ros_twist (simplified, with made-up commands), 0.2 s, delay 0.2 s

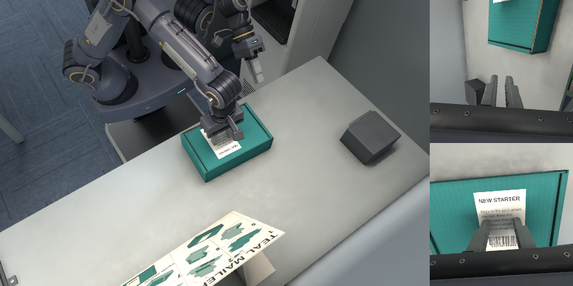R 484 24 842, 1 0 -100, -7 -100 0, 39. L 413 204 913, 74 -6 -67, -67 5 -74, 12. Base. Camera 872 -269 1689, -40 28 -88, 56 83 1

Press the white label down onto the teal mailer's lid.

right_twist: {linear: {x: -0.109, y: 0.007, z: 0.005}, angular: {x: 0.00, y: 0.00, z: 0.00}}
right_gripper: {position: 0.040}
left_twist: {linear: {x: 0.000, y: 0.000, z: 0.000}, angular: {x: 0.00, y: 0.00, z: 0.00}}
left_gripper: {position: 0.012}
cmd_vel: {linear: {x: 0.000, y: 0.000}, angular: {z: 0.00}}
